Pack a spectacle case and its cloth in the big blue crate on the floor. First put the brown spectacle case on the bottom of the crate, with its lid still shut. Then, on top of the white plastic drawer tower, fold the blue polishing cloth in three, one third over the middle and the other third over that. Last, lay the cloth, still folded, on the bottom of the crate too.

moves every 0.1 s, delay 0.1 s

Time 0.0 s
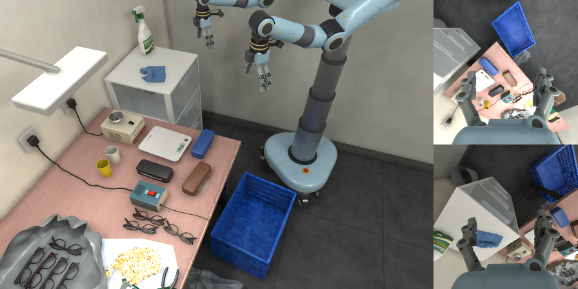C548 R483692593500600500547500412104e556646623 L536671485500600500547500411104e605639513

hold
L498496498500499501500
L494490496499498503500
R500499501 L487481491498495505500
L480470486498493508500
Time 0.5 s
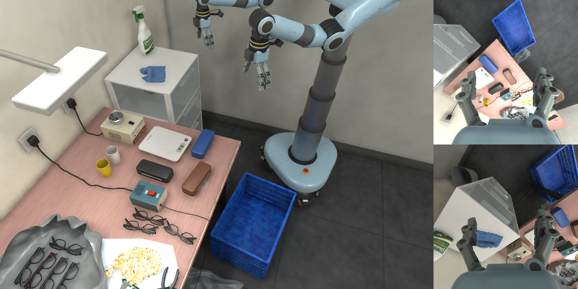C548 R482692593500600500547500412104e556646622 L534668483497600499549500413104e605639512

R500499502 L475463483497491510500
R500500502 L473461482497491511500
R499500502 L473461481497491511500
R499500502 L472460481496490511497
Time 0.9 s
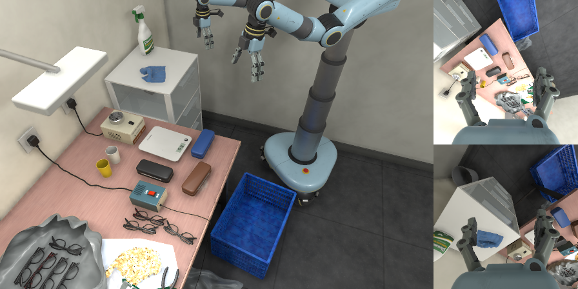C548 R482692594500600500547500412104e556646623 L523653476483598494559505420104e599631507

R499499503 L472460481496490511500
R499499504 L473460481497490511500
R499499504 L473460481497490511500
R498500504 L473459481496491511500
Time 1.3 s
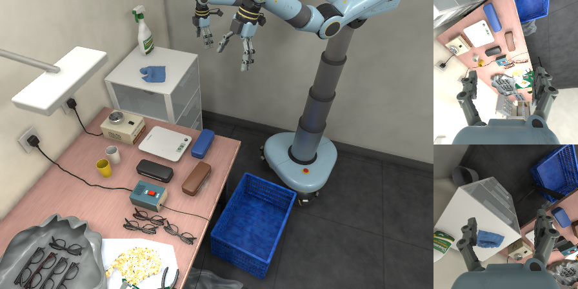C548 R482692595500600500547500412104e556646624 L510636467470594485570511429101e594620502

R498500504 L473459481496491512500
R499499503 L473459481496490512500
R499499503 L473460481496490511497
R499499503 L473459481496490511500
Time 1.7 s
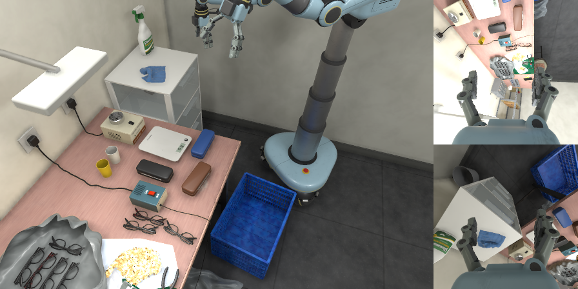C548 R481692597500600500547500412104e555645625 L498618459458587475577520439101e589607498

L473460482496491511500
R500499501 L475461482497491511500
L480468485497493510500
R500500501 L486477489498495507500
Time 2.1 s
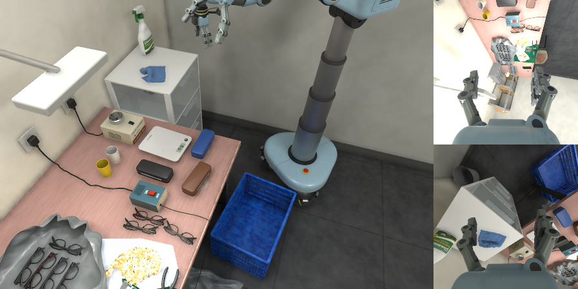C548 R480692597500600500547500412104e555645625 L487602451450579465581529449098e586588495

L492488494498497504500
hold
R501499500
L501500500500500500500
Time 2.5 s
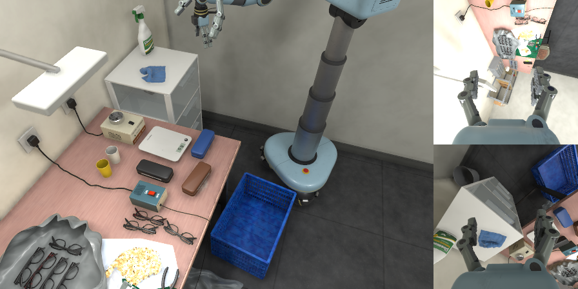C548 R480692598500600500547500412104e555645625 L484597449447576461581532451098e586579495

hold
hold
hold
L500499500
R501499500
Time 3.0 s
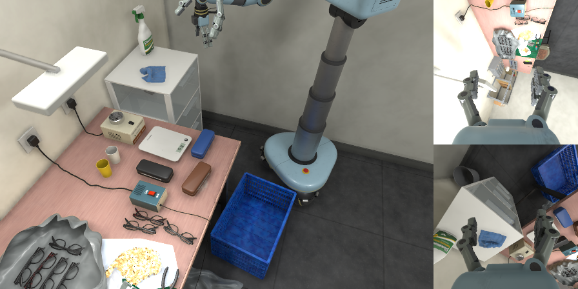C548 R480692598500600500547500412104e555645625 L484597449447576461581532451098e586579495

hold
hold
hold
R500501500 L501500500
R500504500e500504499 L501503500e500506500
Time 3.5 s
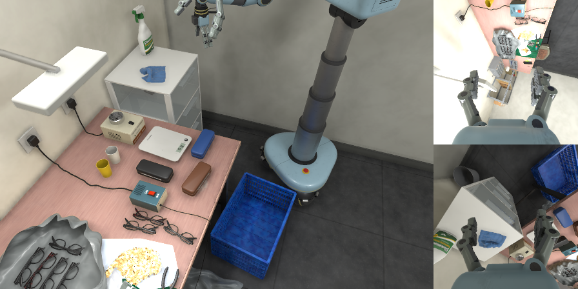C548 R480692597500600500547500412104e555645625 L484597449447576461581532451098e586579495

R501508500e500509499 L501508500e500510500
R501512501e500514500 L501513501e500514500
R500515500e500517500 L500515501e500517500
R500519500e500520499 L500520500e500521500
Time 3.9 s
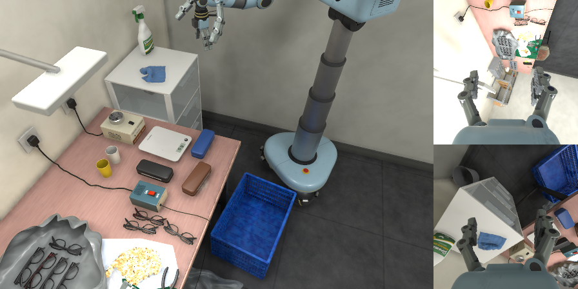C548 R480697598500600500547500412104e555648625 L484602449447576462581532451098e586583495

R501523500e500521499 L501523500e500524500
R501525500e501521499 L501525500e500526500
R501523500e500520499 L501523500e500524500
R501521501e500520499 L501521500e500522500
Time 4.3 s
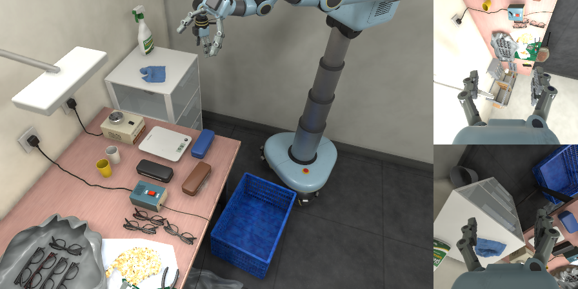C548 R480707597500600500547500412104e555657625 L484612449447576462581532451098e586593495

R500518501e500520500 L501517500e500519500
R500518500e499520499 L501518500e500519500
R500519500e500520499 L500519500e500520500
R501519500e500520499 L500520500e500521500
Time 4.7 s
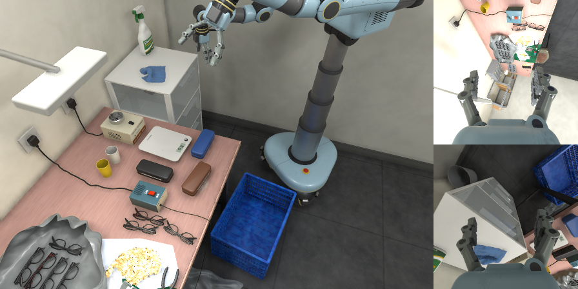C548 R480716597500600500547500412104e555666625 L484621449447576461581532451098e586602495

R501518500e500520500 L501518500e500520500
R501518500e500520499 L501518501e500520500
R501519501e499520499 L501518501e499520500
R500520501e500520499 L500520500e499522500
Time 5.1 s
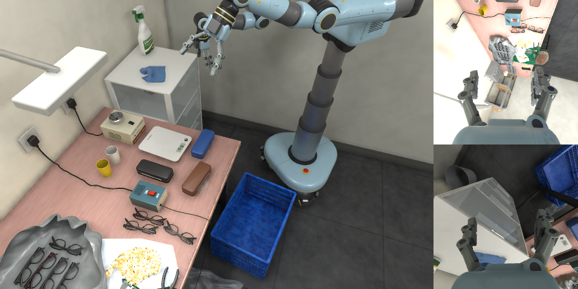C548 R481724597500600500547500412104e555675625 L484629449447576461581532451098e585611495

R500520500e499520499 L500520500e499522500
R500519500e499520499 L501520500e499521500
R501518500e500520499 L501519500e499521500
R501518500e500520499 L501518500e499521500
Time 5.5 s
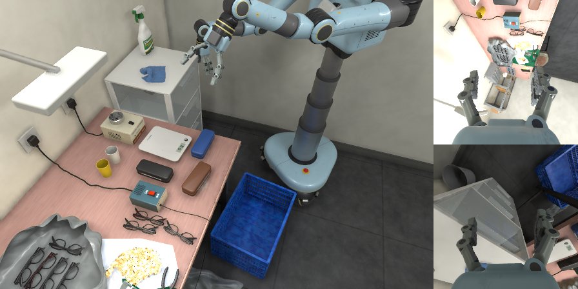C548 R480733598500600500547500412104e555683625 L484638449447576461581532451098e585621495

R501519500e500520499 L501518500e499521500
R500518500e499520499 L500518500e499521500
R500519500501500500500e499521500 L500520500e499522500
R501520501e499522500 L501521501e499523500
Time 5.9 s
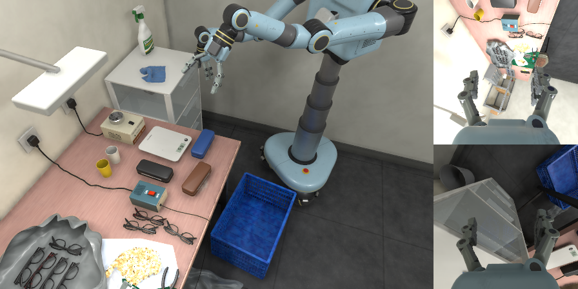C548 R480741598500600500547500412104e555692625 L484646449447576461581532451098e585630494

R501520500500500500500e500522500 L501520500e499524500
R500520500e499521501 L501519500e499523499
R500520500e499521500 L501520500e499523499
R500519500e499521501 L500520500e499522500
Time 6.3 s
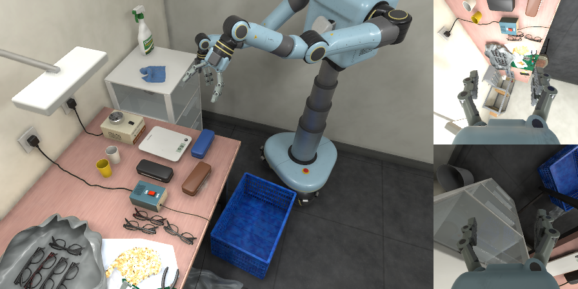C548 R480750598500600500547500412104e555702625 L484655449447576461581532451098e584640494

R501519500e500522501 L500520500e498523500
R501519500e500522501 L501519501e498524500
R500519500e499521501 L501519501e498524499
R500518500e499521501 L501518500e498522499
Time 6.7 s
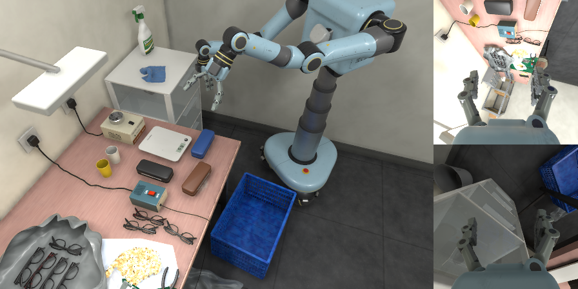C548 R481759598500600500547500411104e555711626 L484664449447576461581532451098e584651494

R500516500e499521501 L501515500e498520499
R500512500e498519501 L501511500e498517499
R500507500e499513501 L501507500e499511499
hold
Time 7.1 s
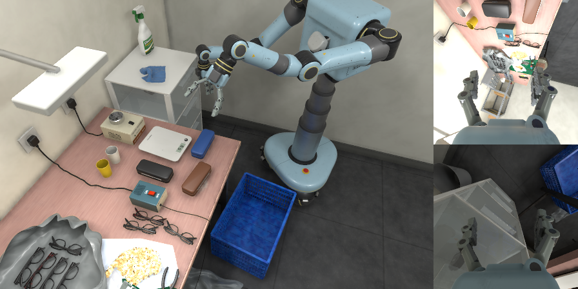C548 R480765597500600500547500411104e554720626 L484671449447576461581532451098e583660494

L501499500
hold
hold
hold
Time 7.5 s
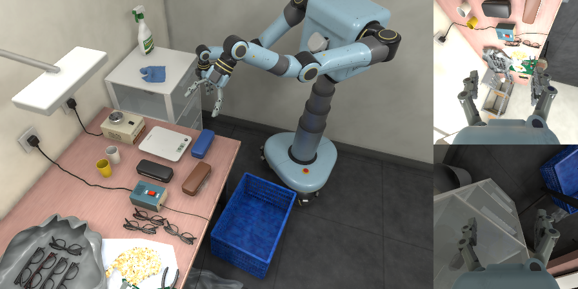C548 R480766597500600500547500411104e554721626 L484671449447576461581532451098e583661494

hold
R501502501 L500501501
R501505501e500506501 L500505501e499506500
R501509500e500511501 L500510500e499512499
R500514500e500515500 L500515500e499517499
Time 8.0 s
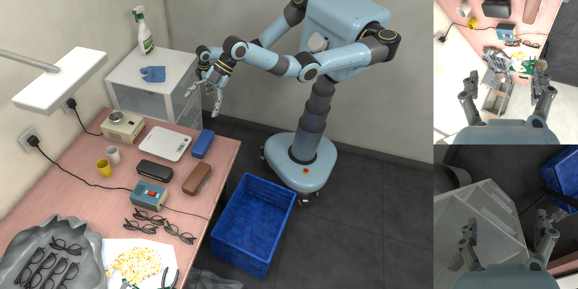C548 R480767598500600500547500412104e554722626 L484671449447576461581532451098e583662494

R500517500e499518500 L500517500e498521499
R501521500e499522501 L501521500e498525499
R501524500e500523501 L501525500e498528499
R500524501e500522501 L500525500e498528499
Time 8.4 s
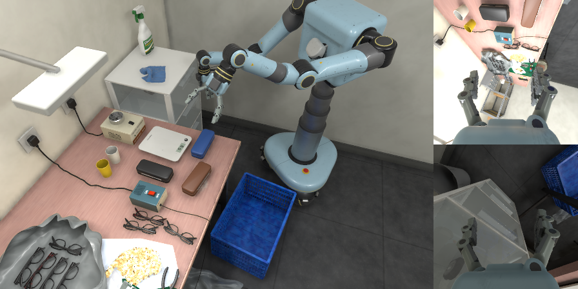C548 R481775598500600500547500412104e554730626 L484680449447576462581532451098e582671494

R500522501e499522501 L500523500500500500500e498526499
R500520500e499522500 L500520500e497525499
R501520500e499522500 L500520500e497525499
R501519500e499522501 L501518500e497524499
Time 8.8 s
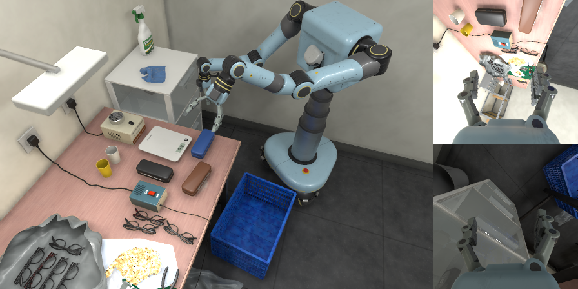C548 R481785598500600500547500412104e554739627 L484690449447576462581532451098e581683493

R501520501e499522501 L501520501e497525499
R500519500e498521500 L500519501e497524499
R500519500e498521500 L500519500e497523499
R500518500e498521501 L500518500e497523499
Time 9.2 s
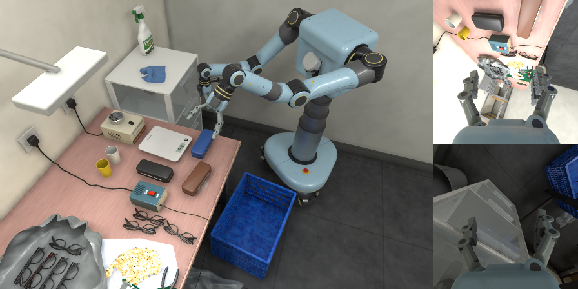C548 R481794598500600500547500412104e554749627 L484699449448576462581532451098e580694493

R501519500500500499500e498522501 L501519500e497524499
R501521500e498523500 L500521500e497526499
R501520500e499523501 L500521500e496526499
R500521500e500523501 L501521500e496526499
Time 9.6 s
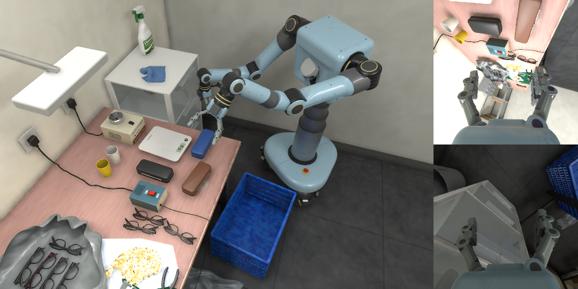C548 R481802598501600500547500412104e553758627 L484708449447576462581532451098e578705493

R500520500e499523501 L501519500e496525499
R501519500e499523502 L500520500e496525499
R500520500e499523502 L500521500e496525499
R500520501e499523502 L501519500e496525499
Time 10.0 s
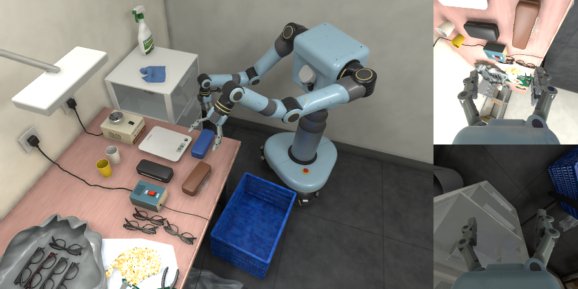C548 R481811598501600500547500412104e553768628 L483717449448576462581532451098e577716493

R500520500e499523502 L501520500e496525498
R500519500e499523502 L501520500500500500500e496525499
R500519500e499523502 L501520500e496525499
R500519500e499523502 L500519500e495524499
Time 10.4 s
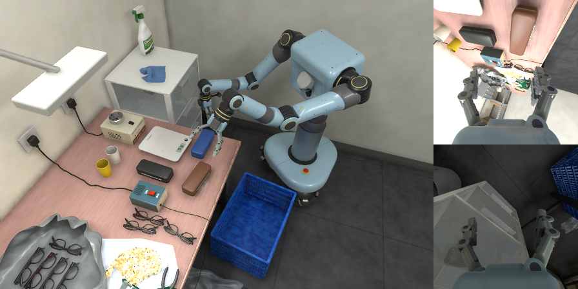C548 R481820598501600500547500412104e552778629 L484726449448576462581532451098e575728492

R501520500e499523502 L500519500e495525499
R501520500e499523502 L501519500e495525499
R500518500e498523502 L501519500e495525499
R500518500e498523502 L500518501e495525499
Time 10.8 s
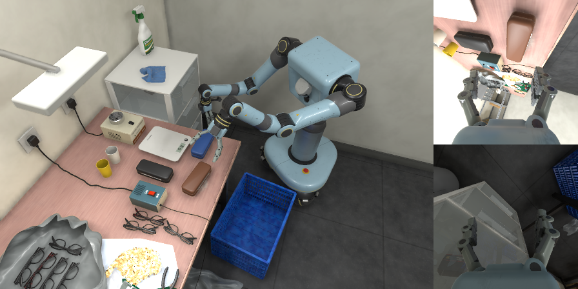C548 R481829598501600500547500412104e552788630 L484734449448576462582532451098e573739492

R500519500e498523503 L500519501e495525499
R500518500e498523503 L501516500e495524499
R500514500500500501500e497522503 L501512500e494522498
R499509500e497516503 L501508501e495516499
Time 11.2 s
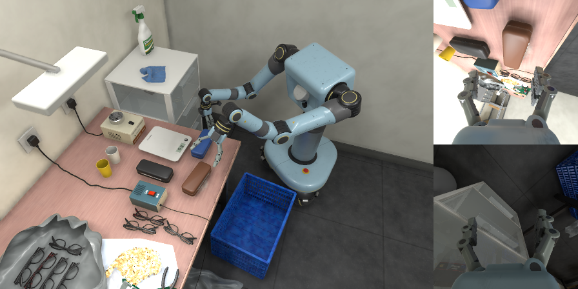C548 R481837598501600500547500412104e550798631 L484742449448576462581532451098e571750492

R499504500e498508501 L501504501e497509500
L501499500
L501500500500500500500
hold
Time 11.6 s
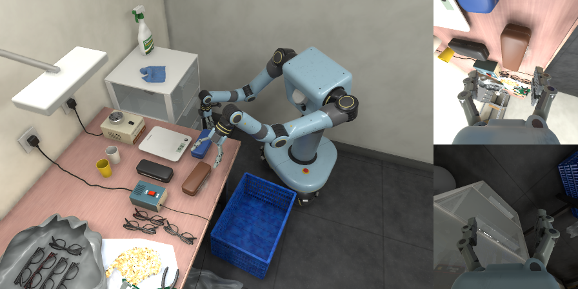C548 R480839598500600500547500412104e550803631 L484744449447576462581532451098e569754491

hold
hold
L498507498500500495497
L495514496500500490495
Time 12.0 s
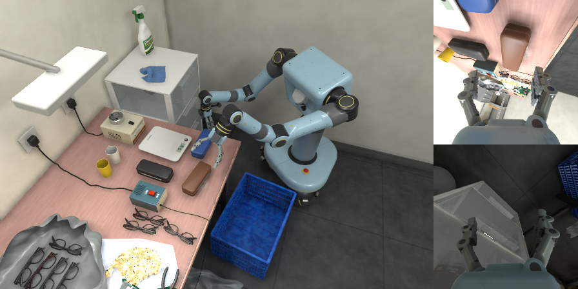C548 R480840598500600500547500412104e550803631 L484744449447576462581532451098e569754491

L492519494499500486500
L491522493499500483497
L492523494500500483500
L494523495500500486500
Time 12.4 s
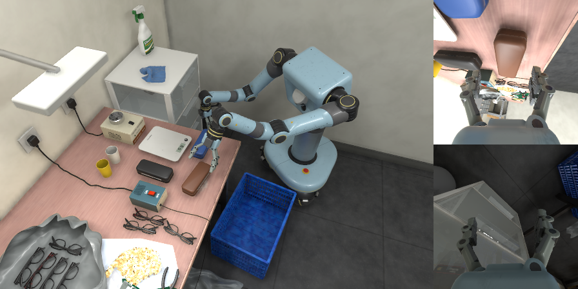C548 R480840598500600500547500412104e550803631 L481752447464585461586514451090e567743490

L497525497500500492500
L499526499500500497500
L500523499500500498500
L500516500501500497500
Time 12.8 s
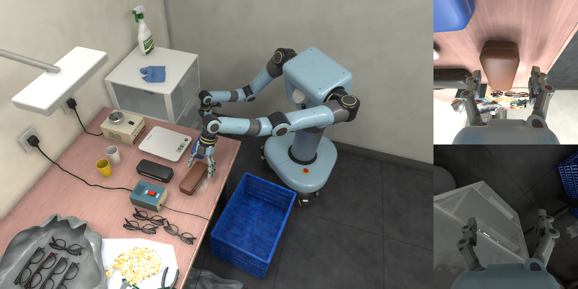C548 R480840598500600500547500412104e550803631 L479763445476589461587502452090e566733489

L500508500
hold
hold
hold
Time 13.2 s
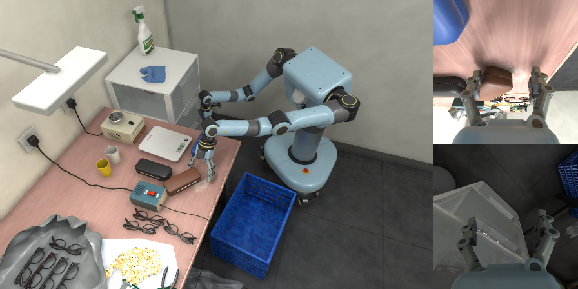C548 R480840598500600500547500412104e550803631 L479768445479590462587500452090e566731489

hold
L498499499499504501500
L495499498498508502504
L493499497497512503500
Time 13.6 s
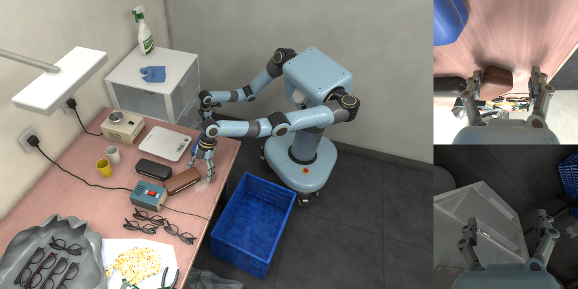C548 R480840598500600500547500412104e550803631 L478768445476589462585500448090e566732488

L491499496497515503505
L490499495497516503500
L488498494496516504500
L487500493496516504500
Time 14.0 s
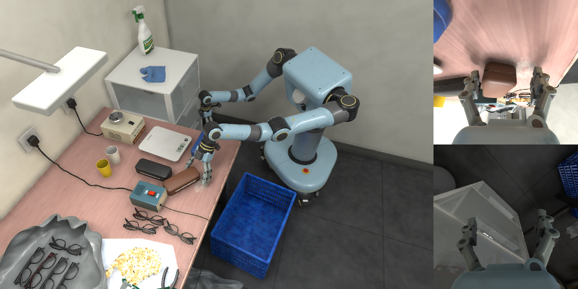C548 R480840598500600500547500412104e550803631 L474767443464586464572501430096e567739487

L486500492497515503497
L487499492497513503500
L490498494498510503500
L495499497499505502500
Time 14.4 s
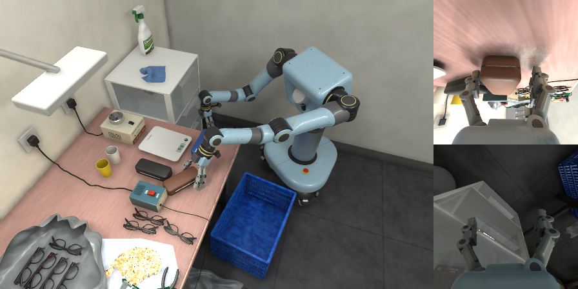C548 R480840598500600500547500412104e550803631 L468768440453583469555500417093e568737484

hold
L500500500500500500500
hold
hold
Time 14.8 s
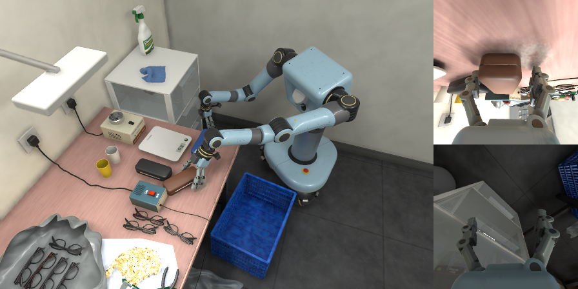C548 R480840598500600500547500412104e550803631 L467768439452582470553500415093e568736483

hold
L498500503500499500489
L497501505500499500460
L498500505500499500460
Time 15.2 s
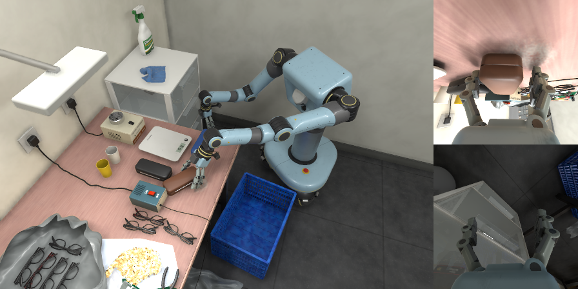C548 R480840598500600500547500412104e550803631 L467768440452582470554500416090e568734483

L500500502500499500460
L500499501500500500460
L500500501500500500490
L500500500500500500490
